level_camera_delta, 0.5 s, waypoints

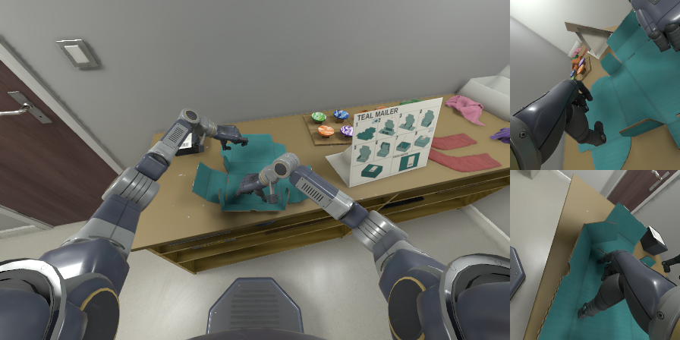R -18 604 342, 1 100 0, -99 1 16, 72, tips 15 -12 123, 15 106 123, 6 44 74, -10 40 66, -21 39 60. L -81 534 561, 24 94 24, -96 26 -6, 30, tips 16 -16 107, 16 -78 107, 6 -44 74, -10 -40 66, -21 -39 60. Base. Head -1 51. Camera 1417, 0 78 63, 100 0 0

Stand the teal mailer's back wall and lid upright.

R501514500499500498499t501500500i500499500m500500499r500500499l500500499 L499545502501500500499t500500500i500500500m500500501r500500499l500500500 B500500500
